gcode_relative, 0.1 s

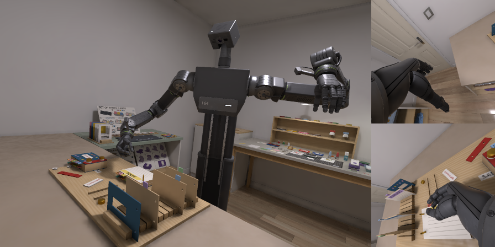R 335 -349 140, 39 88 -27, 68 -47 -57, 8, tips 12 29 104, 20 50 105, 5 50 105, -9 34 55, -18 34 49. L 395 360 419, 0 0 -100, -100 0 0, 81, tips 13 10 103, 18 -89 104, 3 -90 105, -11 -90 102, -24 -88 86. Base. Camera 1102 124 400, -95 -27 -12, -29 95 10

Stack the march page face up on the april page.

T1 G91 G1 X0.8 Y19.1 Z-2.1 A-1.7 B-4.8 C1.1 S8.3
